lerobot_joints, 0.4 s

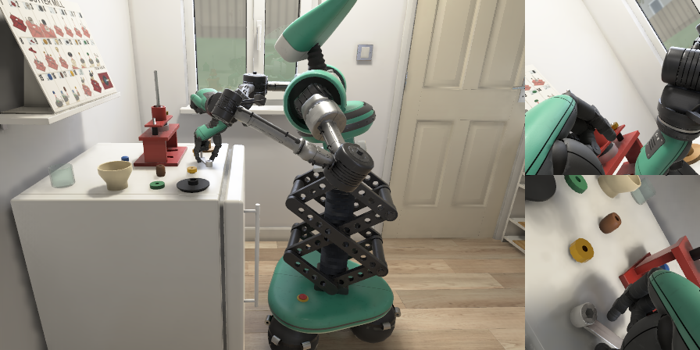R joints 107 -17 -92 85 51 -80 65, 421 273 866, 18 -13 -98, 78 62 6, 15, tips 14 26 123, 15 68 125, 7 43 66, -10 42 58, -22 41 53. L joints -33 51 72 123 142 -65 -49, 377 344 1021, 39 -59 -71, -50 51 -70, 25, tips 15 -19 124, 15 -75 125, 6 -43 74, -10 -40 66, -22 -39 59. Torso joints 150. Base. Camera 1 1309 1219, 20 -92 -35, -98 -22 2
{"right_j1.pos": 106.7, "right_j2.pos": -17.3, "right_j3.pos": -92.1, "right_j4.pos": 84.5, "right_j5.pos": 50.5, "right_j6.pos": -80.0, "right_j7.pos": 64.6, "right_grip.pos": 15, "right_thumb_x.pos": 14.1, "right_thumb_y.pos": 25.8, "right_thumb_z.pos": 123.5, "right_index_x.pos": 15.0, "right_index_y.pos": 67.6, "right_index_z.pos": 125.2, "right_middle_x.pos": 6.6, "right_middle_y.pos": 43.2, "right_middle_z.pos": 65.5, "right_ring_x.pos": -9.9, "right_ring_y.pos": 42.1, "right_ring_z.pos": 58.3, "right_little_x.pos": -21.6, "right_little_y.pos": 40.6, "right_little_z.pos": 52.7, "left_j1.pos": -33.2, "left_j2.pos": 51.5, "left_j3.pos": 71.9, "left_j4.pos": 122.5, "left_j5.pos": 142.2, "left_j6.pos": -65.4, "left_j7.pos": -49.3, "left_grip.pos": 26, "left_thumb_x.pos": 15.3, "left_thumb_y.pos": -18.9, "left_thumb_z.pos": 124.5, "left_index_x.pos": 15.1, "left_index_y.pos": -74.7, "left_index_z.pos": 125.1, "left_middle_x.pos": 6.0, "left_middle_y.pos": -43.3, "left_middle_z.pos": 74.0, "left_ring_x.pos": -10.0, "left_ring_y.pos": -39.9, "left_ring_z.pos": 65.9, "left_little_x.pos": -21.5, "left_little_y.pos": -38.8, "left_little_z.pos": 59.5, "t1.pos": 150.4, "forward.pos": 0.0, "left.pos": 0.0, "turn_left.pos": 0.0}

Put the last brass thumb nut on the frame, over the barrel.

{"right_j1.pos": 109.9, "right_j2.pos": -17.0, "right_j3.pos": -86.5, "right_j4.pos": 84.4, "right_j5.pos": 53.7, "right_j6.pos": -83.6, "right_j7.pos": 61.2, "right_grip.pos": 21, "right_thumb_x.pos": 14.9, "right_thumb_y.pos": 22.6, "right_thumb_z.pos": 124.3, "right_index_x.pos": 14.6, "right_index_y.pos": 69.8, "right_index_z.pos": 125.4, "right_middle_x.pos": 6.6, "right_middle_y.pos": 43.1, "right_middle_z.pos": 72.2, "right_ring_x.pos": -9.9, "right_ring_y.pos": 40.6, "right_ring_z.pos": 64.4, "right_little_x.pos": -21.4, "right_little_y.pos": 39.9, "right_little_z.pos": 58.3, "left_j1.pos": -33.2, "left_j2.pos": 51.5, "left_j3.pos": 71.9, "left_j4.pos": 122.5, "left_j5.pos": 142.2, "left_j6.pos": -65.4, "left_j7.pos": -49.3, "left_grip.pos": 26, "left_thumb_x.pos": 15.2, "left_thumb_y.pos": -19.0, "left_thumb_z.pos": 124.5, "left_index_x.pos": 15.1, "left_index_y.pos": -74.8, "left_index_z.pos": 125.0, "left_middle_x.pos": 5.7, "left_middle_y.pos": -43.7, "left_middle_z.pos": 73.4, "left_ring_x.pos": -10.0, "left_ring_y.pos": -39.9, "left_ring_z.pos": 66.1, "left_little_x.pos": -20.6, "left_little_y.pos": -38.8, "left_little_z.pos": 58.9, "t1.pos": 150.4, "forward.pos": 0.1, "left.pos": -0.1, "turn_left.pos": 0.0}
